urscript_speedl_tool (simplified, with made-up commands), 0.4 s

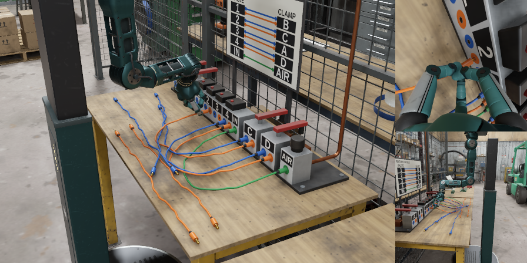R -2 726 1677, 40 87 27, 84 -24 -48, 5, tips 0 -8 151, -10 -6 133, -10 6 151. Base. Camera 1605, -1 44 90, 100 2 0

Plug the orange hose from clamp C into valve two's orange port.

speedl(in_tool([0.035, 0.028, 0.015, 0.00, 0.00, 0.00]), a=5)
rq_move(255)
set_thumb([0.000, 0.000, 0.000])
set_index([0.000, 0.000, 0.000])
set_middle([0.000, 0.000, 0.000])
set_base([-0.001, 0.000, 0.001])
